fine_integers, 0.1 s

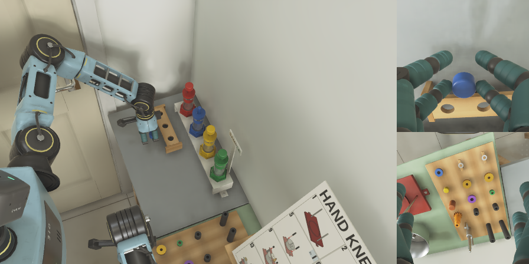R 284 29 282, 0 0 -100, 0 100 0, 112, tips 19 -66 131, 19 66 131, -19 66 131, -19 -66 131. L 313 500 54, 1 0 -100, -22 98 0, 22, tips 19 20 131, 19 -18 130, -19 -19 131, -19 22 131. Base. Camera 359 -248 1308, 9 51 -85, 100 -8 5
28403,2878,28182,-6,-31389,33,11170,1857,-6586,13115,1857,6572,13120,-1857,6572,13120,-1857,-6571,13121,31284,49992,5426,-3475,31120,16,2185,1852,2001,13108,1857,-1804,13003,-1857,-1924,13119,-1857,2215,13092,0,0,0

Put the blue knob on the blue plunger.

28414,2876,28183,-7,-31396,16,11170,1857,-6583,13117,1857,6567,13123,-1857,6567,13123,-1857,-6567,13123,32686,49991,11124,-3600,31136,-17,2252,1852,2007,13105,1857,-1816,12998,-1857,-1767,13131,-1857,2012,13051,-6,-11,-2
